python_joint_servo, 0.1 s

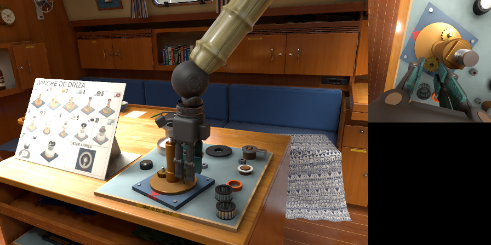R joints 129 7 24 97 -39 -38 38, 786 -72 80, 7 1 -100, 7 -100 0, 32. Torso joints 667. Base. Camera 446 522 435, 48 -82 -32, -87 -49 -5
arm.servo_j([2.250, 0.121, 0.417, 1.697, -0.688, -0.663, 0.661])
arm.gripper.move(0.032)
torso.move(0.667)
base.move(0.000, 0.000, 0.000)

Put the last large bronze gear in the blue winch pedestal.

arm.servo_j([2.240, 0.116, 0.412, 1.695, -0.689, -0.650, 0.662])
arm.gripper.move(0.026)
